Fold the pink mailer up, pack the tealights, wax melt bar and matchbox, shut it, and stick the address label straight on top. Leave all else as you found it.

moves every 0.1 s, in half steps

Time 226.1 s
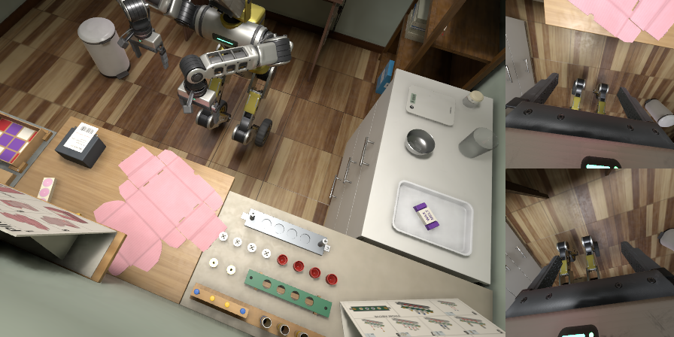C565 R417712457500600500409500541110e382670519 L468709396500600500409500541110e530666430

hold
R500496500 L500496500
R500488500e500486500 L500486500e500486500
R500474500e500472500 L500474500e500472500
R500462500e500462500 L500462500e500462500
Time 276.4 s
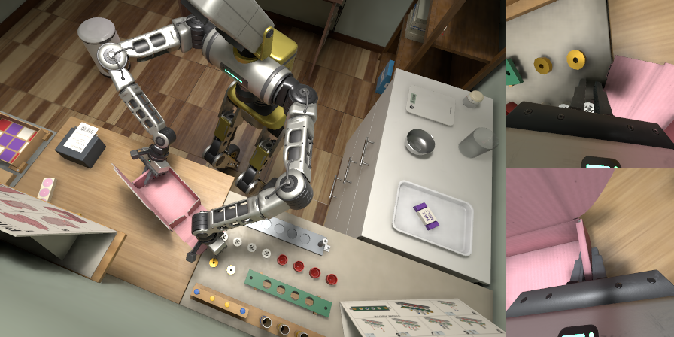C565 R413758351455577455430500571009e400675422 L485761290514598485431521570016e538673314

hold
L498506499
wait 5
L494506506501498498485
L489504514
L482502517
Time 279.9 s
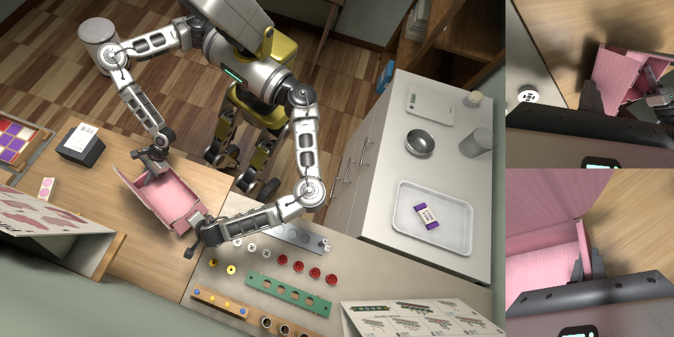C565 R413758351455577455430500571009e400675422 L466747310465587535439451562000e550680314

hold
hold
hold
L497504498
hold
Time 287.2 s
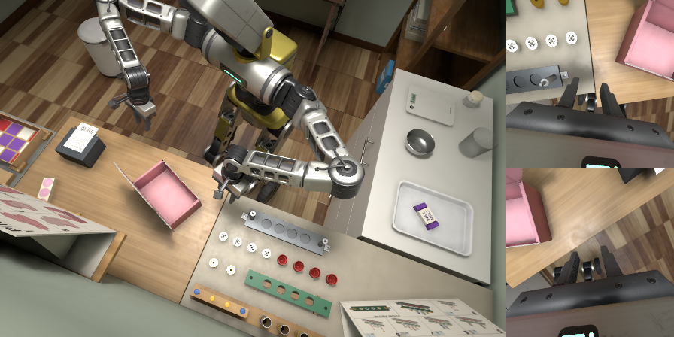C565 R412730396485597483424500565040e392659470 L492729328485597483424500565040e568659319

R499500502
R501498503
R502498504
hold
hold
hold
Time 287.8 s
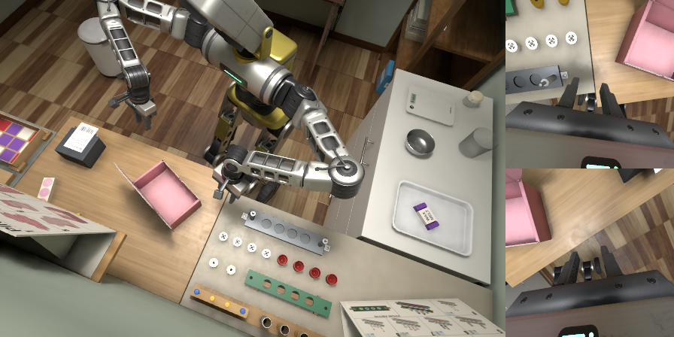C565 R412730397485597483424500565040e392659470 L492729328485597483424500565040e568659319

B505500500
B516500500
B524500500
B522500500
B510500501
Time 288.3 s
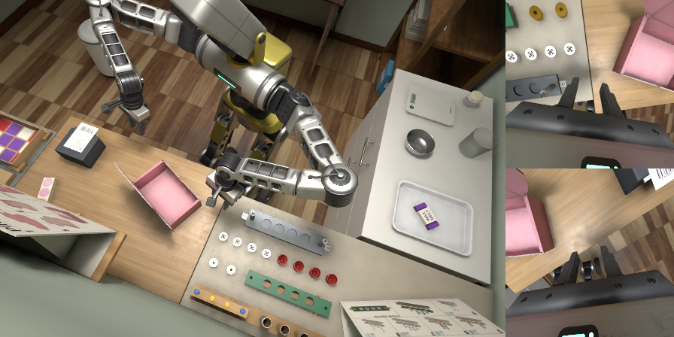C565 R407730390486597483424500565040e387659464 L487730322486598483424500565040e563659313

B501500508
B498500520
B499500533
R499500497 L501502498 B500500545
R501500498 B500500555
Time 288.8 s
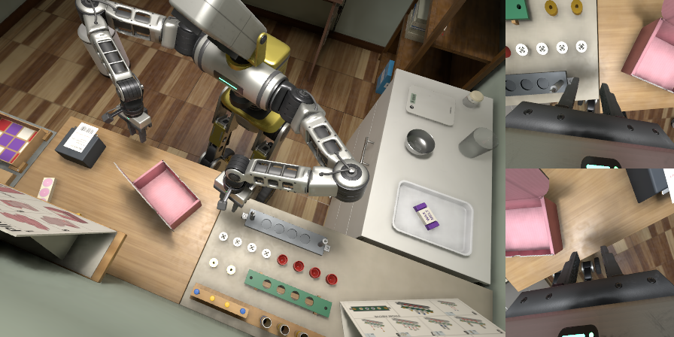C565 R411730382487597481418500558040e384659453 L496729321487597482419500558040e573659318

B500500564
B500500571
R501500498 B500500575
L503500499 B500500577
B500500578
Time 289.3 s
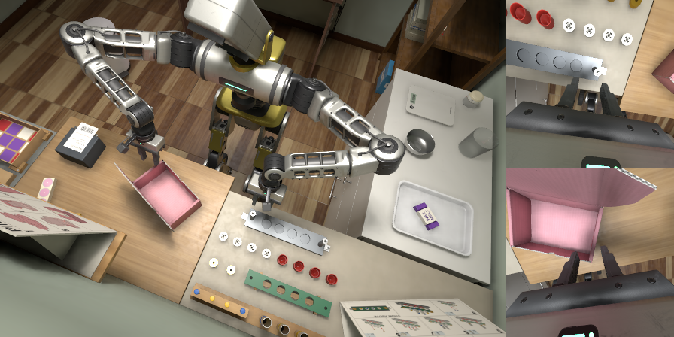C565 R427730357492597479406500535040e382659419 L525729321492597479406500535040e600659338

L500500500 B500500576
B500500572
B500500565
B500500557
B500500547
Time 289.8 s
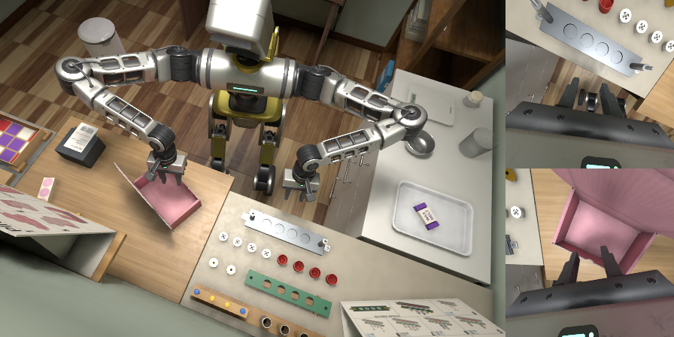C565 R447730339498597478400500510040e388659387 L552729329498597478400500510040e619659365

R497500501 B500500536
L498500499 B500500524
B500500511
R499500502 L498500499
hold
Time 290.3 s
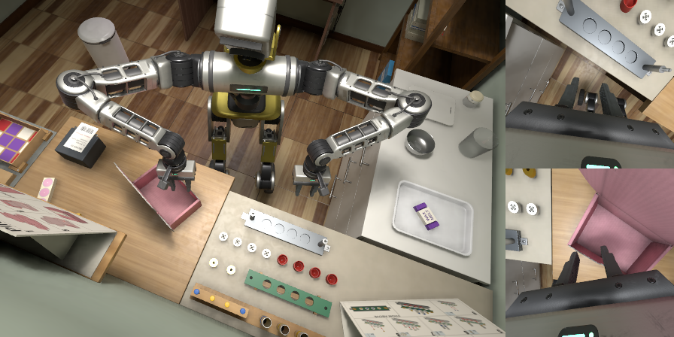C565 R454730335500597477400500502040e391659378 L559729333499597478400500502040e624659373

hold
L500500500
hold
hold
R469478523500500500530
R436458545
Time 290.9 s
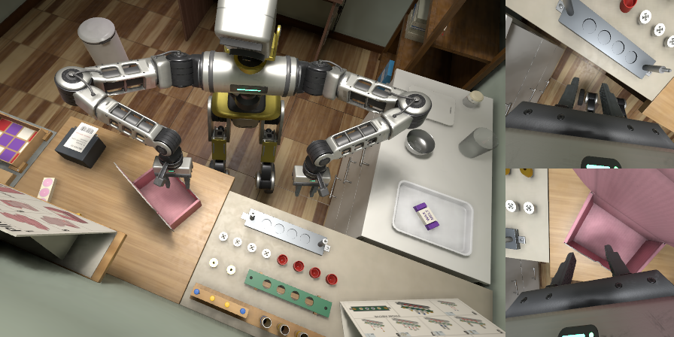C565 R449727338500597477400500502068e389660382 L559730332499597478400500502040e624659373

R421448557
R421450557500504500500
R422450555499524494500
R419452553498548489500
R413460551498566485500
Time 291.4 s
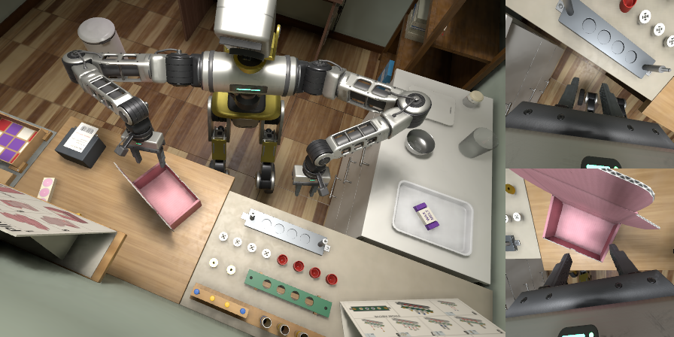C565 R428713352500597475403507525070e378675412 L559729333499597478400500502040e624659373

R409468546497576482500
R403482538496580481500e516584579
R398494530495580478500e523566576
R393506522495578478500e523534579
R391512518497578479500e521510575
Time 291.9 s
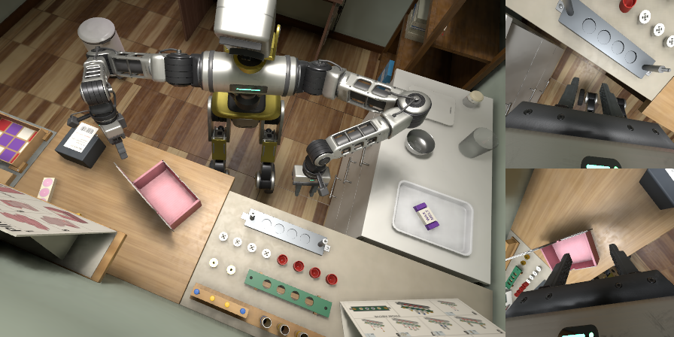C565 R402711360501596471446525580070e382692435 L559729333499597478400500502040e624659373

R392516514497580479500e519510552
R392518509496578476500e516514534
R395522502494578475500e511514516
R397528491494578475500
R400532479494576475500
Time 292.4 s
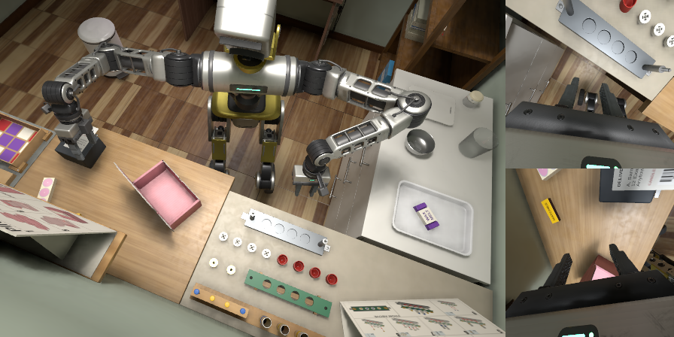C565 R374717361501594467519532593070e386695443 L559729333499597478400500502040e624659373

R402536471494576475500e490492479
R404538465496576473500e488494471
R405538463496576473500
R406538461494576472500
R408540463494576472500
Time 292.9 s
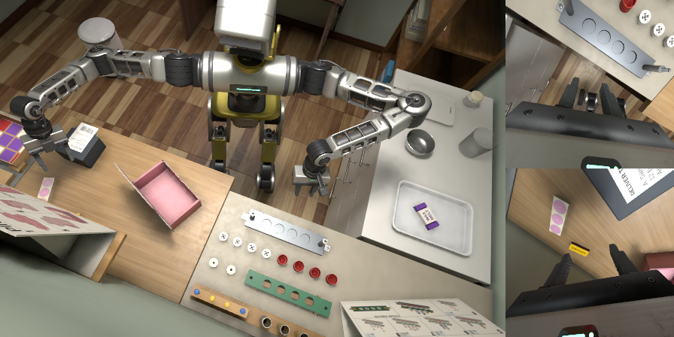C565 R348727352501593463581521555070e382691435 L559729333499597478400500502040e624659373

R410546459495576471500
R415552458495572471500
R426556460494560475500
R435556464496550481500
R453540473498534489500
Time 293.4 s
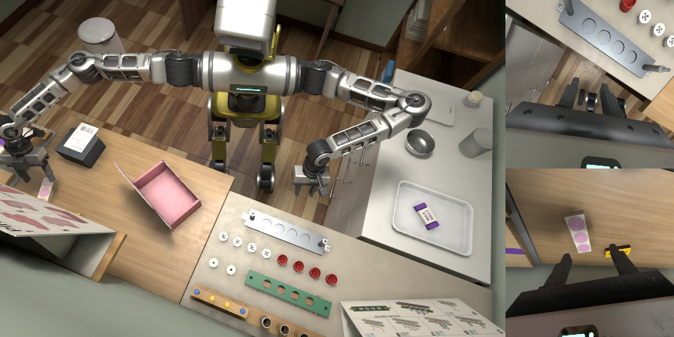C565 R328741342501592460600500503070e378680417 L559729333499597478400500502040e624659373

R476516485
hold
R501500498
hold
hold
hold
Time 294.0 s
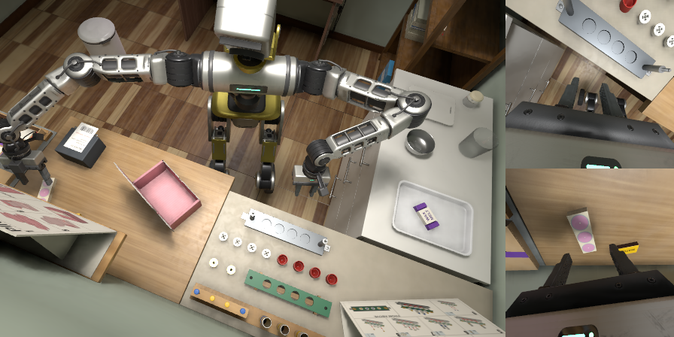C565 R327742341500591459600500500070e378677412 L559729333499597478400500502040e624659373

R493528488
R488558478e507502433 Le498500499
R490570479e511520431
R494570487e514534448
R498554496e510530469
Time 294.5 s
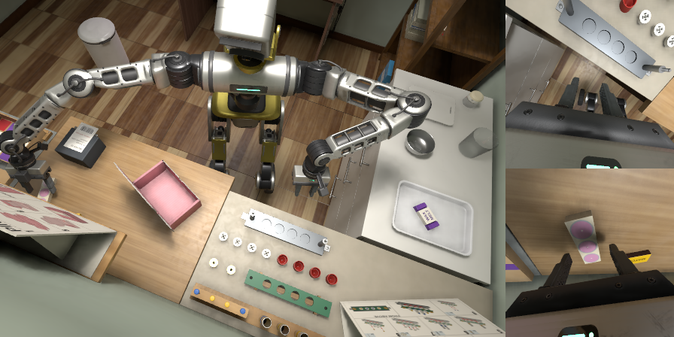C565 R325755337500591459600500500070e380680399 L559730333499597478400500502040e624659373

R500536500e505526484
R500518500e504514493
Re502504497
hold
hold
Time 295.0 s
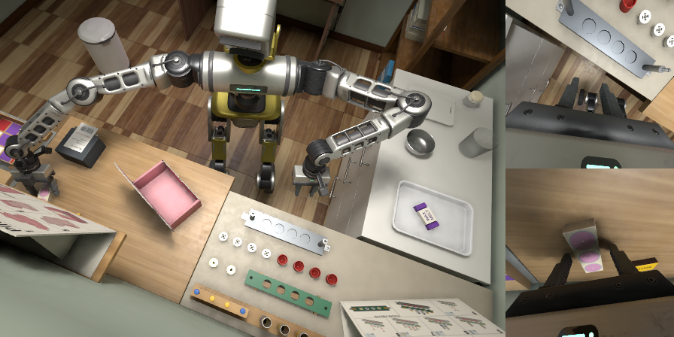C565 R325760337500591459600500500070e381684397 L559729333499597478400500502040e624659373

R500500500500500500467
hold
hold
hold
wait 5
R500492500
